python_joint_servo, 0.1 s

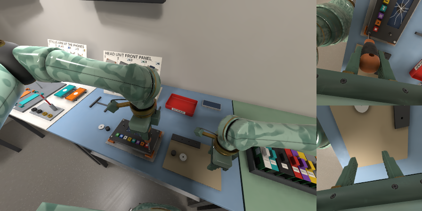R joints 80 51 -97 135 101 -101 41, 316 -184 96, -1 -1 -100, 97 -25 -1, 52. L joints 105 27 -97 124 125 -101 29, 347 69 211, 1 0 -100, 99 -15 1, 31. Torso joints 351. Base. Camera 141 8 568, 69 7 -72, 10 -100 0
right.servo_j([1.400, 0.889, -1.692, 2.352, 1.759, -1.765, 0.723])
right.gripper.move(0.052)
left.servo_j([1.826, 0.469, -1.687, 2.160, 2.188, -1.755, 0.498])
left.gripper.move(0.031)
torso.move(0.351)
base.move(0.000, 0.000, 0.000)

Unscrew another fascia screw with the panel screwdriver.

right.servo_j([1.402, 0.890, -1.691, 2.352, 1.761, -1.765, 0.723])
left.servo_j([1.904, 0.461, -1.774, 2.161, 2.171, -1.634, 0.950])
left.gripper.move(0.000)
